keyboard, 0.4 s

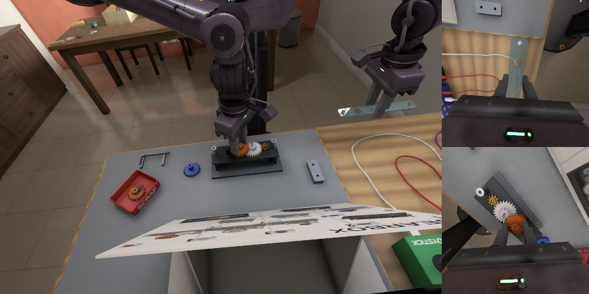R -11 427 382, 0 100 0, -55 0 -83, 30. L 329 383 422, -1 100 0, -5 0 100, 29. Base. Camera 523, -10 74 66, 99 14 0

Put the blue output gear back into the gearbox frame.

R> r13 z2 L> x29
